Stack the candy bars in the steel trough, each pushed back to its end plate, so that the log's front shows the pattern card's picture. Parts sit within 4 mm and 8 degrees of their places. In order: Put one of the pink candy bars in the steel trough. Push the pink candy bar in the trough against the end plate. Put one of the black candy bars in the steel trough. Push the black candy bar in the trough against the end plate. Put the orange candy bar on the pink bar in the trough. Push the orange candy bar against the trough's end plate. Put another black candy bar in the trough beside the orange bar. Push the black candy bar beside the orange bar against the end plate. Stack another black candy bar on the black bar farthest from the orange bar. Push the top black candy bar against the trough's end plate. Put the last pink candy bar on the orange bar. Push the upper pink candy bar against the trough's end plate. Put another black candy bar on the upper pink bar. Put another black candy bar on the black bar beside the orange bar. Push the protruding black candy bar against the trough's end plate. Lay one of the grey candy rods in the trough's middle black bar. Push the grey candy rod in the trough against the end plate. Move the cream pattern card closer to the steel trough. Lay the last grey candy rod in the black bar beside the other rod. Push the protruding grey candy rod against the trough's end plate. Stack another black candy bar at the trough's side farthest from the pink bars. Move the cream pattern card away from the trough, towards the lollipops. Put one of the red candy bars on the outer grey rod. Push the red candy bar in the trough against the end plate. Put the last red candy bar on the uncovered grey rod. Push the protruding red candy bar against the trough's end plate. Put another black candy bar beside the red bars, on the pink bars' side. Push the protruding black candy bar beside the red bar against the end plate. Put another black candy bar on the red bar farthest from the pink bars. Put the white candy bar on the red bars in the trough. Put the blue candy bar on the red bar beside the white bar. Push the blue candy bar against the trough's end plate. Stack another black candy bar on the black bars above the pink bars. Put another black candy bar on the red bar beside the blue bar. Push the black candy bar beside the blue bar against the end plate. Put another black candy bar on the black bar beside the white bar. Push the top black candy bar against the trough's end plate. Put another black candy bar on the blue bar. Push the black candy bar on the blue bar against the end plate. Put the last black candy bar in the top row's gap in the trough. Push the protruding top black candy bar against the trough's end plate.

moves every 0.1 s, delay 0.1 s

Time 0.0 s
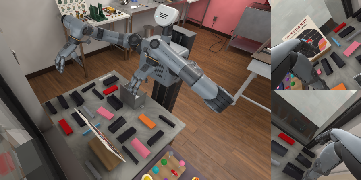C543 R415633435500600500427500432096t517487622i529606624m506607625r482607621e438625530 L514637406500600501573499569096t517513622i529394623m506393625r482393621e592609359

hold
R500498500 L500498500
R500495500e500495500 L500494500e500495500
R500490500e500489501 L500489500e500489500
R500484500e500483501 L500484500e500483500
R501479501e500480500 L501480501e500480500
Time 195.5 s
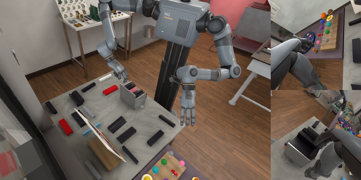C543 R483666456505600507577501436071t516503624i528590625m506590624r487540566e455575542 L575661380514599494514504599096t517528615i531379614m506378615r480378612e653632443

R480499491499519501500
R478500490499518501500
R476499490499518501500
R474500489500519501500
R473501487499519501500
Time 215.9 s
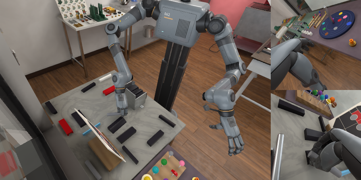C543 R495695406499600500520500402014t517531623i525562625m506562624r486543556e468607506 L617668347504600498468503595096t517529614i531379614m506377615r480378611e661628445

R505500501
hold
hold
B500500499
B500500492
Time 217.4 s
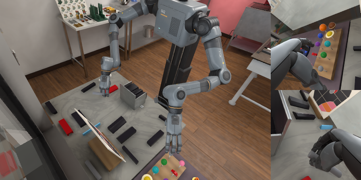C543 R460696448500600500487500401014t517531623i525562625m506562624r486543556e470607549 L546668349503600497507503600096t517529614i531379614m506377615r480378611e627628423

L501500500 B500500455
R501499499 B500500468
L503500499 B500500483
R502499497t505528488m500487493 L504500499
hold
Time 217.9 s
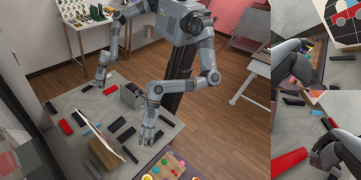C543 R451695466500600500474500404014t517531623i525562625m506562624r486543556e475607567 L524668356502600496520503598096t517529614i531379614m506377615r480378611e611628417

L501501499
hold
hold
L499499501
hold
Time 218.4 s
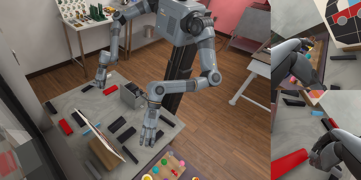C543 R452695464500600500474500403014t517531623i525562625m506562624r486543556e475607566 L525668355502600496519503598096t517529614i531379614m506377615r480378611e612628418

R500500500
hold
hold
R509494502500496500500
R518488504500492500500
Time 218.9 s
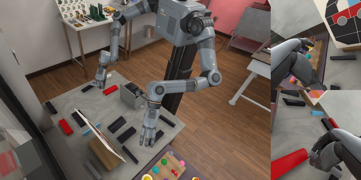C543 R452695465500600500475500403014t517531623i525562625m506562624r486543556e475607566 L525668355502600496519503598096t517529614i531379614m506377615r480378611e612628418

R524484505500489500500
R530482506500487500500
R535479506500484500500
R541478505501483500500
R545479505501482500500
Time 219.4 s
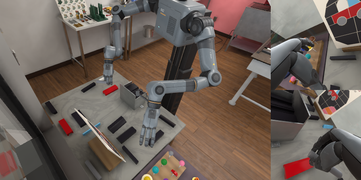C543 R468685467499600500499500400014t517531623i525562625m506562624r486543556e472599571 L525668355502600496520503598096t517529614i531379614m506377615r480378611e612628418

R547481505501482499500
R549484505500483499500e495483497
R551487504500483500500
R551491503500484500500
R552494502500484500500
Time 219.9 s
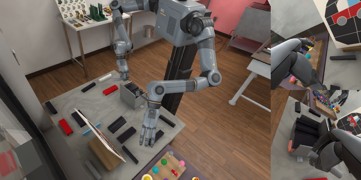C543 R495676470499600500532500405014t517531623i525562625m506562624r486543556e469590572 L525668355502600496519503598096t517529614i531379614m506377615r480378611e612628418

R551500499501483499500
R549505495501482499500
R540510491500484500500
R531514487500485500500
R519515486500488500500
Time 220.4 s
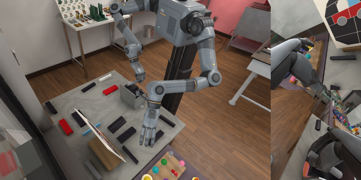C543 R520679467500600500560500420014t517531623i525562625m506562624r486543556e469593560 L525668355502600496519503598096t517529614i531379614m506377615r480378611e612628418

R509513487500491500500
R503508492
hold
R499500501499500500500
hold
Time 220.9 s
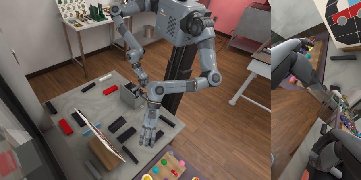C543 R524684463500600500568500427014t517531623i525562625m506562624r486543556e471593548 L525668355502600496519503598096t517529614i531379614m506377615r480378611e612628418

hold
R500503500500499500500
R501508500500498500500
R501510500500498500500
R501509501
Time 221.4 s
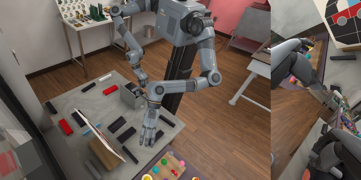C543 R524686463500600500570500428014t517531623i525562625m506562624r486543556e471593548 L525668355502600496520503598096t517529614i531379614m506377615r480378611e612628418

hold
Rt503528489m500487495
hold
R500500500
Rt503521493i499488496m500490496
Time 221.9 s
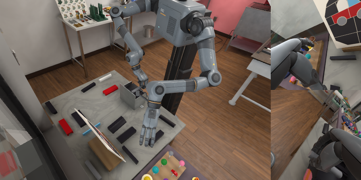C543 R524688463500600500570500429014t517531623i525562625m506562624r486543556e471594547 L525668355502600496520503598096t517529614i531379614m506377615r480378611e612628418

Rt501507498i500496499m500497499
R500501500t500499500i500501500m500501500
Rt500499500
Rt500499500i500502500m500502500
Rt500499500i500502500m500502500
Rt500496500i500505500m500505500r500499502
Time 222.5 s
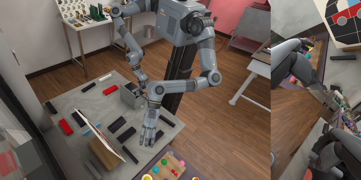C543 R524688463500600500570500429019t517529624i525564625m506564625r486543556e471595547 L525668355502600496519503598096t517529614i531379614m506377615r480378611e612628418

Rt500496500r500499505
Rt500497500m500503500r500500506
Ri500501500r500499505
Rr500499505
Rr500499504
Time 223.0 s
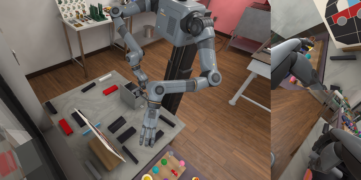C543 R524688463500600500570500429027t517525623i526569625m506569625r487542562e471595547 L525668355502600496519503598096t517529614i531379614m506377615r480378611e612628418

Rr500499503
hold
R501500501r500500501
R506500506497500503500
R512501512494500506500
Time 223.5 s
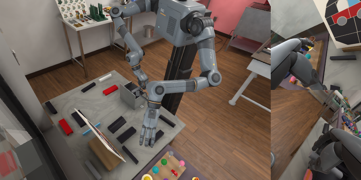C543 R524688463499600499570500429027t517525623i526569625m506569625r487540566e471595547 L525668355502600496519503598096t517529614i531379614m506377615r480378611e612628418

R517501517492500509500
R518500520490500511500
R513500516492500508500
R506501511496500504500
R498502508
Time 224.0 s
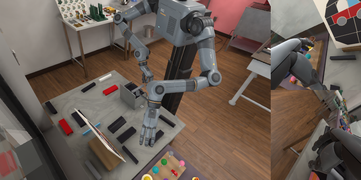C543 R532688472485598485570500428027t517525623i526569625m506569625r487540567e476610564 L525668356502600496520503598096t517529614i531379614m506377615r480378611e612628417

R494503507
R493502505
R493501502
R490500495
R487500489
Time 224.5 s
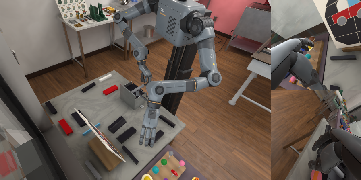C543 R528689474484598485570501429027t517525623i526569625m506569625r487540567e476609568 L525668355502600496520503598096t517529614i531379614m506377615r480378611e612628418

R484500484
R483500483
R485499486e495488486
R489499491e496491490
R495500496e498496495
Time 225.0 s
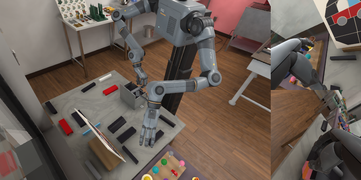C543 R520689466484598485570501429027t517525623i526569625m506569625r487540567e473604561 L525668355502600496519503598096t517529614i531379614m506377615r480378611e612628418

R500500500
R505496504
R509492508
R509485508
R506481507
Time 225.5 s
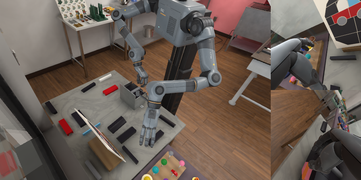C543 R522686468484598485570501429027t517525623i526569625m506569625r487540567e473603562 L525668355502600496519503598096t517529614i531379614m506377615r480378611e612628418

R503487504
hold
hold
hold
hold
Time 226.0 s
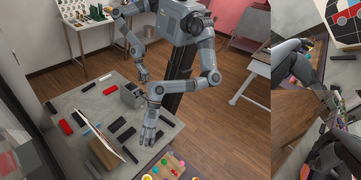C543 R523682469484598485570501429027t517525623i526569625m506569625r487540567e472601564 L525668355502600496520503598096t517529614i531379614m506377615r480378611e612628418

Lt500497502i500504503m500503501r501509504
Lt500491505i499509507m500508505r504540505
Lt500486507i499513508m500513508r506574481
Lt500486506m500513508r505569457
Lt500491504i499508504r503539455
Lr500511472
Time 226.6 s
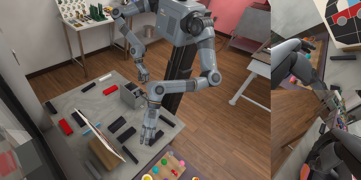C543 R523682469484598485570501429027t517525623i526569625m506569625r487540567e472601564 L525668355502600496519503598096t517517620i529390621m506388622r487449597e612628418

R500500500 Li500502501r500502490
Lr500501495
R495499503499500501500 L499494502501501500500t500494501i499505501m500506500
R486497510499501502500 L498485505502503499500t500489502i499509501m500512500
R476496517499503504500 L496476507503506499500t500486501i499510500m500513500
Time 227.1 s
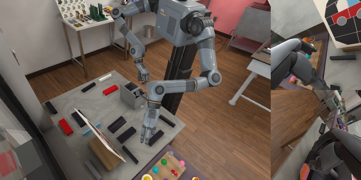C543 R522682469483597485570501429027t517525623i526569625m506569625r487540567e472601564 L525667356502600497520503598096t517512622i529397625m506394624r487459567e612628417

R468496521499503505500 L495470509504507499500t500489501i499509499m500513500
R463496524499504506500 L493464511504508498500i499508499m500512500
R459495527500505507500 L491459512505510497500i499511500m500512500
R457495529500505508500 L492458512506510497500t499498498i499512500m500512500e491485486
R457495529499504508500 L492462512505509498500t499492499i499510500m500505500e490486487
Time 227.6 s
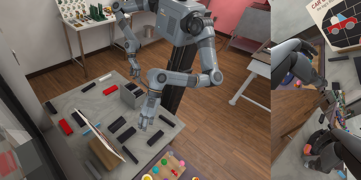C543 R504679481473595485564506424027t517525623i526569625m506569625r487540567e472593580 L522649361505600504534495594067t517497624i527413625m506414624r487459567e610624413

R457494530500504507500 L492466511504508498500t500490500i500504500m500505500
R458493531500505507500 L493472511504507498500t500489500i500502500
R457493531500505507500 L495481508503505498500t500496500i500504500m500505500
R457494531500504507500 Lt500500499i500501500m500501500
R457493531501504507500 L500499500t500499500i500501500
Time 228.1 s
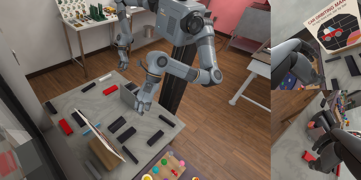C543 R479676498458590487556514419027t517525623i526569625m506569625r487540567e477581597 L518633367510599510547486587047t517486624i526423625m506423624r487459567e604618407

R459493532501504507500 Lt500498500i500498500
R460495531500504506500 Li500499500
R462497530500504505500 Lt500498500
R467497527501503505500
R472499523501502504500
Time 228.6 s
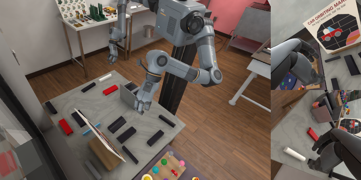C543 R456673516447585491548521415027t517525623i526569625m506569625r487540567e483572608 L518632367511599510547486587045t517485624i526423625m506423624r487459567e604618407

R481500516501502503500
R492500507
hold
R500499500500500500500
hold
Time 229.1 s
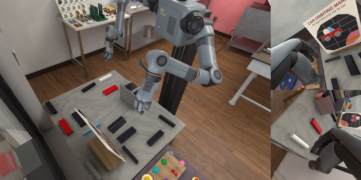C543 R448672523444582493545524414027t517525623i526569625m506569625r487540567e485569610 L518633367511599510547486587045t517484624i526423625m506423624r487459567e604618407

hold
B504500500
B515500500
B530500500
R496503497 B543500500
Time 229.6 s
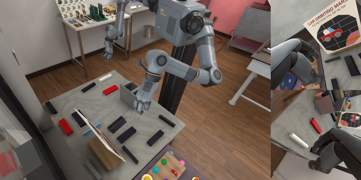C543 R446671522443582493545524414027t517525623i526569625m506569625r487540567e483569608 L517632366510599510547486587045t517484624i526423625m506423624r487459567e602618406

B550500500
B552500500
B547500500
B535500500
B519500500
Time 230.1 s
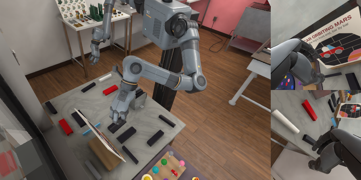C543 R422673508444583493545524414027t517525623i526569625m506569625r487540567e460569596 L491633353511599511547485587045t517484624i526423625m506423624r487459567e579618393

hold
hold
hold
hold
hold
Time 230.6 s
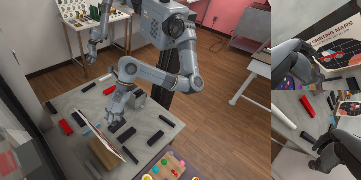C543 R419672507443582493545524414027t517525623i526569625m506569625r487540567e456569594 L490632351510599510547486587045t517484624i526423625m506423624r487459567e575618391

L489497493501502499500
L483491489503504499500
L479487487504506499500
L475487486504508499500
L470487484504509499500
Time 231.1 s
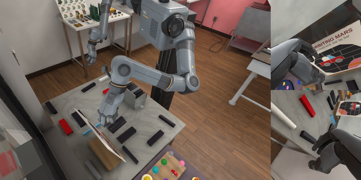C543 R419672507444582493545524414027t517525623i526569625m506569625r487540567e456569594 L482629347513598514551482584045t517484624i526423625m506423624r487459567e567614388

L467488483504509498500
L469490484504509498500
L472492486504508499500
L477494488503506499500
L481496489503506499500
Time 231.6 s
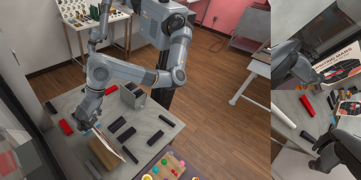C543 R418672507444582493545524414027t517525623i526569625m506569625r487540567e456569594 L466624339519596520564473572045t517484624i526423625m506423624r487459567e547604385

L485499491502505499500
L489500492501503499500
L494501496
hold
hold
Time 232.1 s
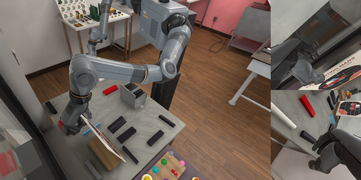C543 R418672507444582493545524414027t517525623i526569625m506569625r487540567e456569594 L458623334523595522568468566045t517484624i526423625m506423624r487459567e537596385

hold
hold
L503508502
L506517505
L508522507500501501500
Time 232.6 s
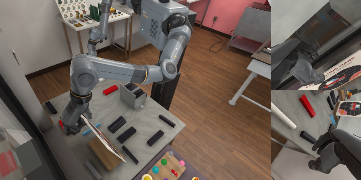C543 R419672507444582493545524414027t517525623i526569625m506569625r487540567e456569594 L459624335523595521568469566045t517484624i526423625m506423624r487459567e538598385

L508523507
L507523507
L505521506
L504517504
L503512503
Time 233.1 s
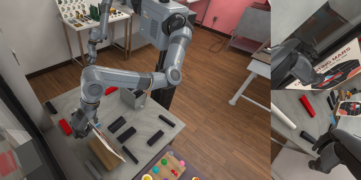C543 R419672507444582493545524414027t517525623i526569625m506569625r487540567e456569594 L463636338522595521569470566045t517484624i526423625m506423624r487459567e545606386

L501506501
hold
hold
hold
Lt500497500i500503500m500503500
Lt500495500i499506500m500505500
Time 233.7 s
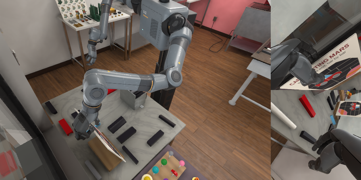C543 R419672507444582493545524414027t517525623i526569625m506569625r487540567e456569594 L463640339522595521569469566045t517484624i526423625m506423624r487459567e546608387

hold
Lt500496500i499506500m500505500
Lt500496500i499506500m500505500
Lt500496500i499506500m500505500
Lt500496500i499506500m500505500
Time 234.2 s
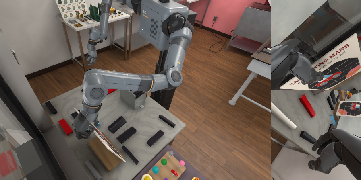C543 R419672507444582493545524414027t517525623i526569625m506569625r487540567e456569594 L463640339522595521569469566030t517478624i525432625m506431624r487459567e546608387

Lt500496500i499506500m500505500
Lt500496500i499506500m500505500
Lt500495500i499506500m500505500
Lt500495500i499506500m500505500
Lt500495500i499507500m500505500
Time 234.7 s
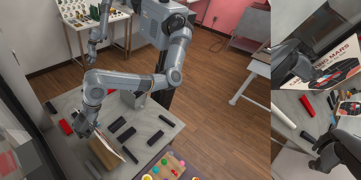C543 R419672507444582493545524414027t517525623i526569625m506569625r487540567e456569594 L463640339522595521569469566016t517472624i525441625m506438625r487459567e546608387

Lt500495500i499507499m500505500
Lt500495500m500505500
Lt500495500i500502499m500505500
Lt500495500m500505500
Lt500498500m500502500
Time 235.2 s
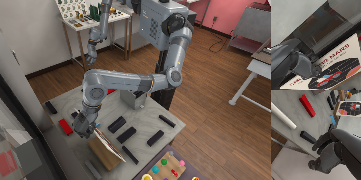C543 R419672507444582493545524414027t517525623i526569625m506569625r487540567e456569594 L463640339522595521569469566002t517465624i524446625m506445625r487459567e546608387

Lt501490496i499507497m500504497r500500499
L501500501t502479491i499513495m500509494r500500497
Lt503472487i499517493m500513492
Lm500512493r500500497
Lr500500497
hold
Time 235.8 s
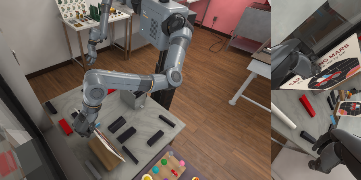C543 R419672507444582493545524414027t517525623i526569625m506569625r487540567e456569594 L463640339522595521569469566000t517462623i524448625m506447624r487459563e546608387

Lt504474488r500500497
hold
L501499501r500500497
L504498504
L508496508
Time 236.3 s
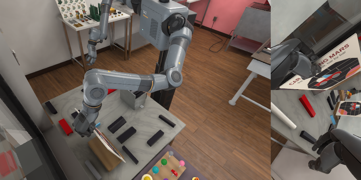C543 R419672507444582493545524414027t517525623i526569625m506569625r487540567e456569594 L464640339522595521569469566000t517462623i524448625m506447624r487459559e546608387

L512495512500500499500r500499498
L514494514
L512494512
L509494509
L505492505
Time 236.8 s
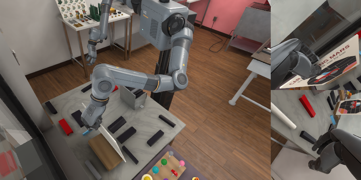C543 R419672507444582493545524414027t517525623i526569625m506569625r487540567e456569594 L470637345522595521569469566000t517462623i524448625m506447624r487458557e553611387

L502489502
L500482501e498490495
L500477501
L500477504
L499480508
